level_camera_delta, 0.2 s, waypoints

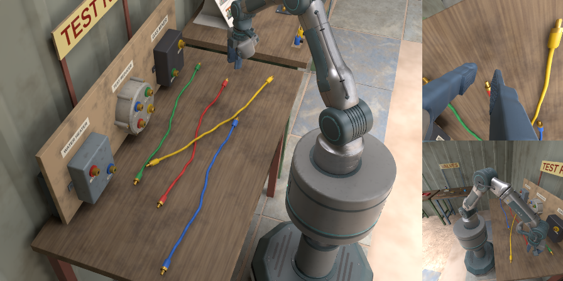R 101 1195 1545, -6 100 -5, 56 -1 -83, 29. Base. Camera 1259, 0 73 69, 100 0 0

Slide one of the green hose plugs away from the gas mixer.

R453501514499471503500
